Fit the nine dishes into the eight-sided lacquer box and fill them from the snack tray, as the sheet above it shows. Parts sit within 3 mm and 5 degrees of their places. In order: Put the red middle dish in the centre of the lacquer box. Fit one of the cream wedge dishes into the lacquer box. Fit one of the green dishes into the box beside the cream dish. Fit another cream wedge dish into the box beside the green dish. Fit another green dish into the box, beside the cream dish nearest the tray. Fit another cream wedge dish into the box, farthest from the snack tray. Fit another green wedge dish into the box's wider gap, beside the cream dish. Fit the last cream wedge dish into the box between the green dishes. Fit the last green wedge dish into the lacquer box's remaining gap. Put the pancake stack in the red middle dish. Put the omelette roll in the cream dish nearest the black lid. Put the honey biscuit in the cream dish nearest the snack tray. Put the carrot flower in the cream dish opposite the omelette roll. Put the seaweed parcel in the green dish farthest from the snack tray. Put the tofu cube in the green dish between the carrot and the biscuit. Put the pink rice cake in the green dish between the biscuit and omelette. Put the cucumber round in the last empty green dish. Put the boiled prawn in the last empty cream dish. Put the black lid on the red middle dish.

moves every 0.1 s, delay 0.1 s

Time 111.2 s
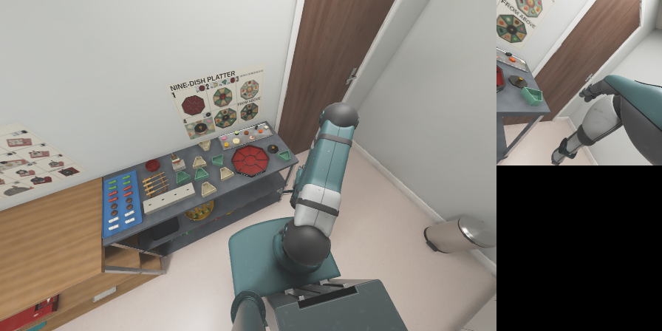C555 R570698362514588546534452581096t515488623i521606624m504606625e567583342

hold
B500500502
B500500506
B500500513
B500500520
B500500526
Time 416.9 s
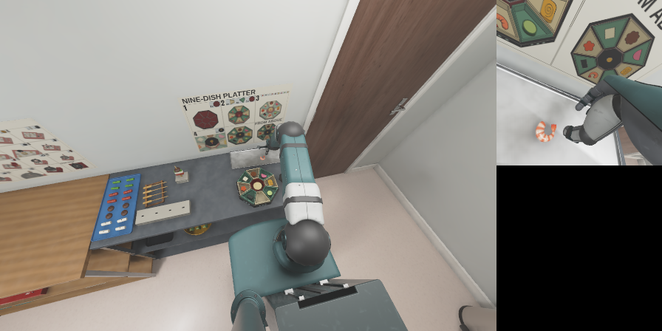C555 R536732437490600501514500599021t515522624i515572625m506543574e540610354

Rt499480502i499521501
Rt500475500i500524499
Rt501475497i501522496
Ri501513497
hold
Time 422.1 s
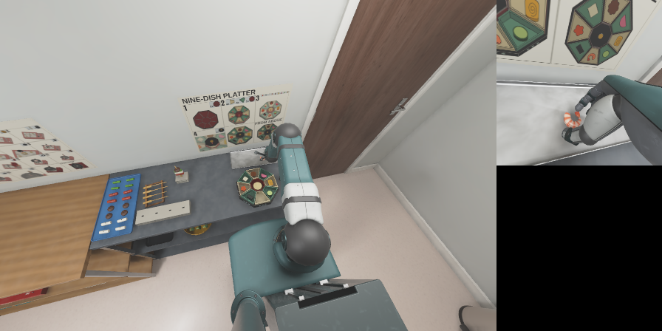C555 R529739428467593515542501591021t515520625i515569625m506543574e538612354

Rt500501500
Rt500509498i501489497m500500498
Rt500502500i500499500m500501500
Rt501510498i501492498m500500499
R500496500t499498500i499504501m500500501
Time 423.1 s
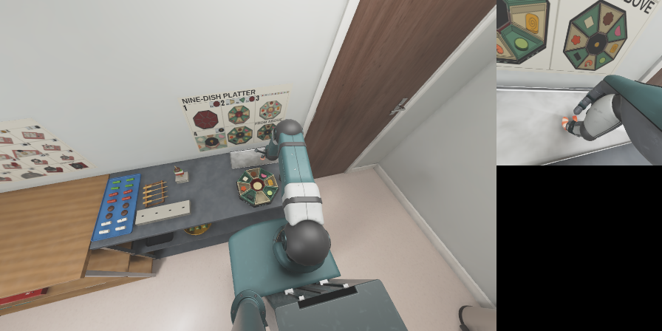C555 R529733429467593515542500591008t515530624i515563625m506544574e538606354

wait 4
Rt500499500
Rt500494501i499508502
Rt500481503i499522503
Rt500469501i499532500
Rt500468498i500530497
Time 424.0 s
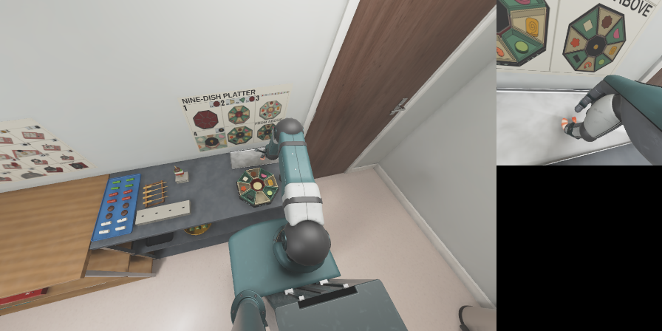C555 R529732428467593515542501591029t515518627i514579628m506544574e538606354

Rt500476496i501521496
hold
hold
hold
hold
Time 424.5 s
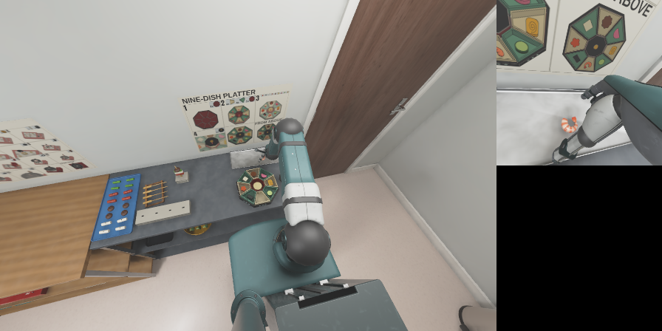C555 R529732428467593515542501591070t515489623i515605624m506544574e538606354

R499509501498494495500t500515501i500490501
R499519502497488490500t500516499i500488501
R499526502497488491500t500514497i500487500
R500525502498493494500t500509491i500488490
R500516500t501511484i500487483
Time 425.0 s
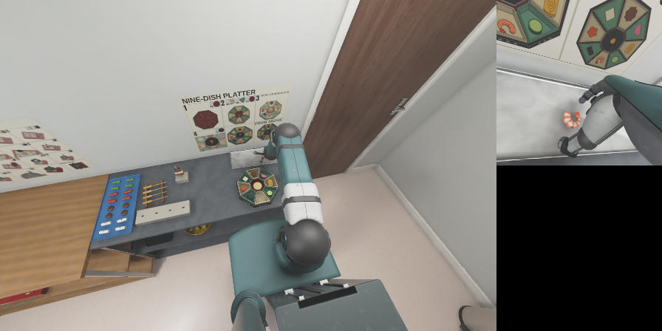C555 R529742429476597507529500596043t515507620i515587623m506544574e537614354

R500506499500499499500t501510486i501489484
R500500500t501511491i501490492
Rt501511497i502490498
Rt501512499i501489500
Rt500503499i500497499m500500499
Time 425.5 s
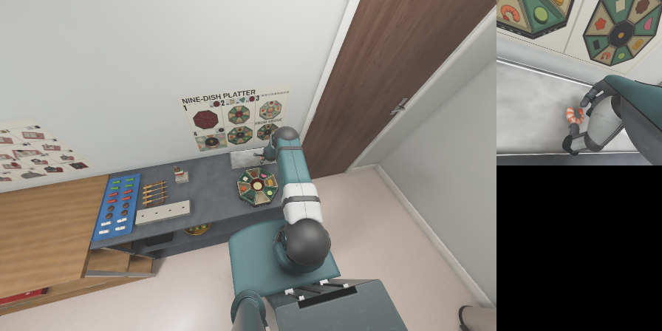C555 R529743429477597507528500596019t517523607i517571608m506544574e537616354

Rt500499500i500496500m499500500
Rt500499500i500497499m499500500
Rt500503499i501490497m500500498
Rt500503500i500499500m501500500
Rt501504499i501497499
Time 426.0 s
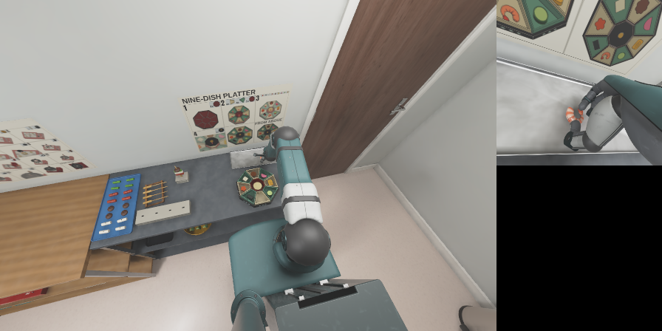C555 R529743429477597507528500596011t517527606i518562606m506543573e537616354

Rt501502501i500504502m500500502
Ri499502501
hold
hold
R501503500
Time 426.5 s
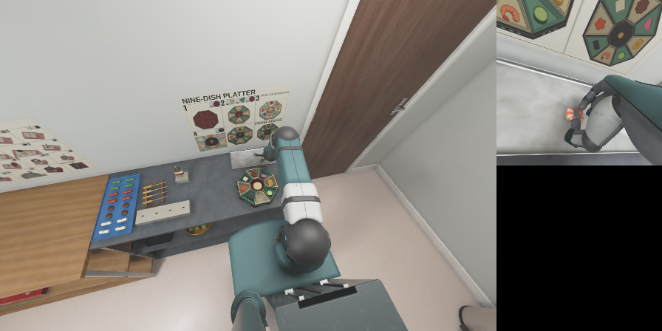C555 R529743429477597507528500596010t518529607i518565608m506543574e537616354

R501508500
R500511499
R500512499
R500511500
R500510500
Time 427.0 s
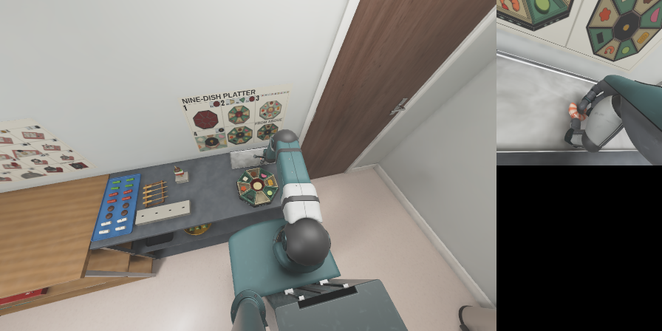C555 R529748429477597507528500596010t518529607i518565608m506543574e537620354

R500507500
hold
hold
Ri500501501
Rt499499500
R500501499
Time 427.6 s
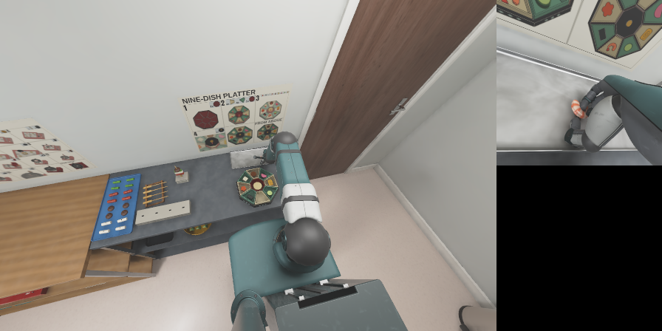C555 R529749429477597507528500596010t518529606i518564607m506543574e537622355

R500497499
R500493500i499502500
R500490500
R500490500i500500499
R500492500i500499500
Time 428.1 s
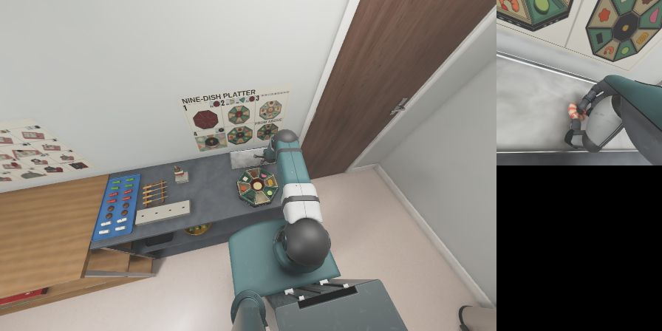C555 R529747429477597507528500596011t517528606i517566608m506543574e537619354

R500494501
hold
hold
hold
R500493499
R500485499
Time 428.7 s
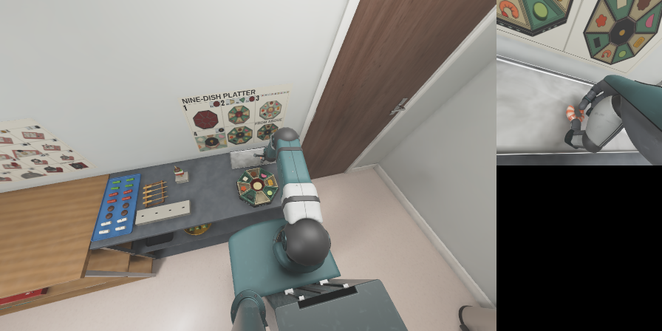C555 R529745429477597507528500596011t517528606i517565608m506543574e537617354

R500480500
R500482500
R500489501
hold
hold
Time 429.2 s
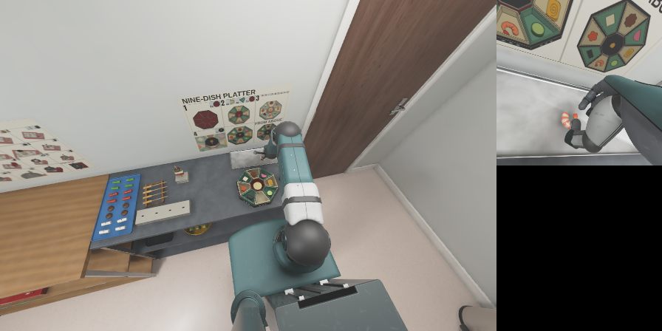C555 R529737429477597507528500596011t517528606i517565608m506543574e537610354

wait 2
Rt501500501i500501502
Rt501494508i498509510
Rt502481517i497524517
Rt501468516i498532513
Rt500469508i500525505
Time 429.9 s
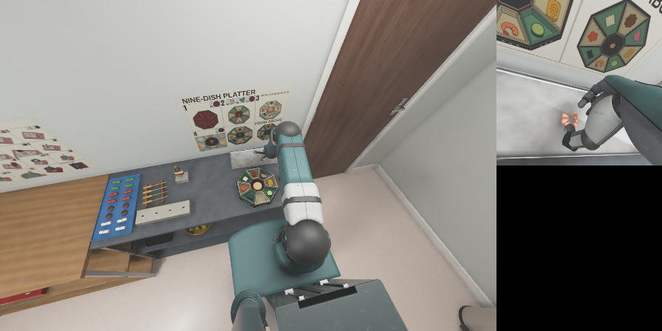C555 R529737429477597507528500596042t519510623i514590625m506543574e537610354

Rt497479501
Rt497491498i501507498
Rt497495499
Ri500503499
R500500500500501501500t499503501i500497501
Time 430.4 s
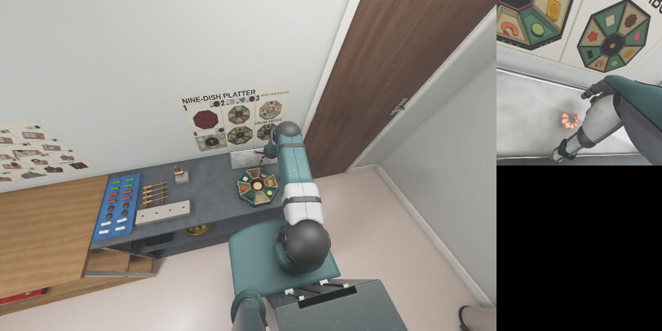C555 R529737429477597507528500596071t515488623i515606623m506543574e537610354

R500501499501504503500t500517501i500481502
R500503499503508506500i500483501
R501505498504511509500t500512500i500487500
R501506498504512510500t500511500i500488500
R501504499503508507500t500514500i500487500
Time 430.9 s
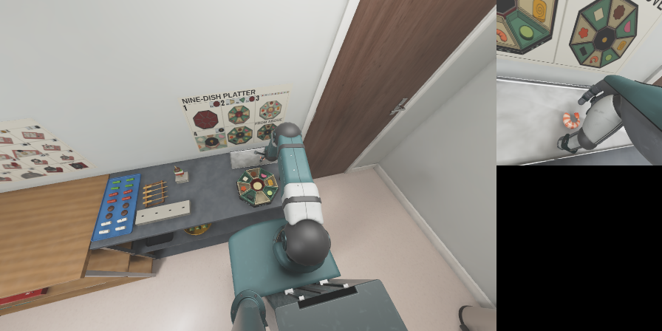C555 R529738428469594514540500592045t515505624i515586625m506543574e538611354

Rt500513500i500488500
Rt500511500i500488500
Rt500509500i500489500
Rt500509500i500495500
Rt500502500i500498500
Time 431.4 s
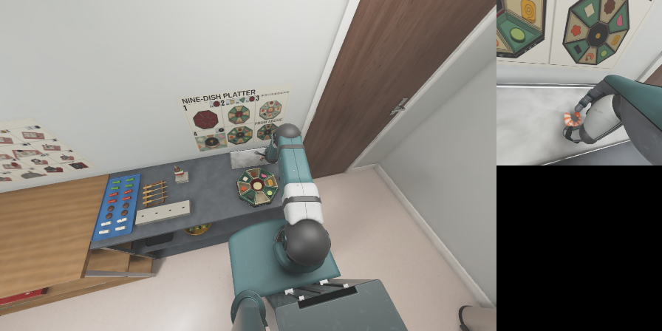C555 R529739429465592517544500590017t515523625i515567625m506543574e538612354

Rt501506498i501492498m500500499
Rt500503500i500497500m500501500
Rt500507498i500494498m500500499
Rt499499501i499502501m500500501
Rt500504499i500496499m500500499
Rt500498501i500503501m500500501
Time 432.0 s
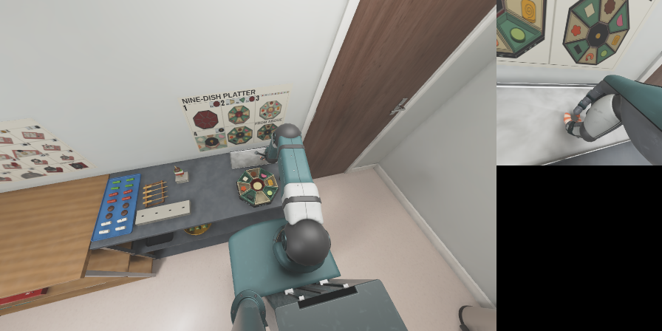C555 R529739429465592517544500590006t515531624i516561625m506544574e538612354

Rt500500501
hold
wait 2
R500503500
R500508500
R500511500
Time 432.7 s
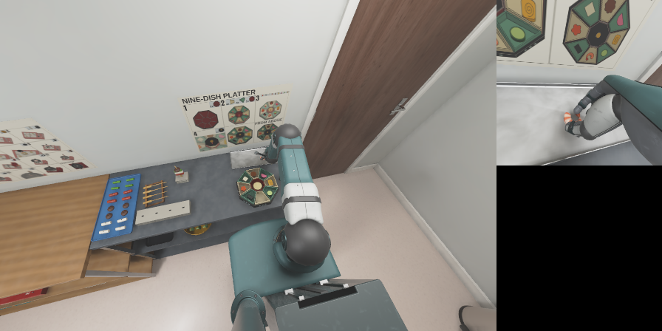C555 R529740429465592517544500590009t515530625i516564625m506544575e538614354

R500511500
R500510500
R500508500
R500505500
hold
